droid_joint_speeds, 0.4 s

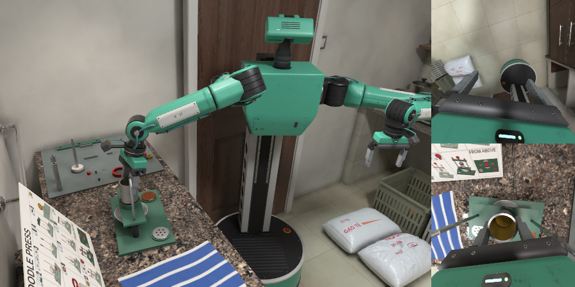R joints 114 -8 113 100 77 56 -29, 531 -598 155, 14 -21 -97, -85 -53 -1, 55. L joints 84 68 -72 126 96 -101 58, 448 318 188, 0 0 -100, 0 -100 0, 110. Torso joints 685. Base. Camera 1448 -392 814, -88 7 -47, 7 100 3

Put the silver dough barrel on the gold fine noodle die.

[-0.03, 0.01, 0.03, 0.01, 0.04, -0.03, -0.02, 0.59, 0.00, 0.00, 0.00, 0.00, 0.00, 0.00, 0.00, 0.00, 0.000, 0.000, 0.000, 0.000]
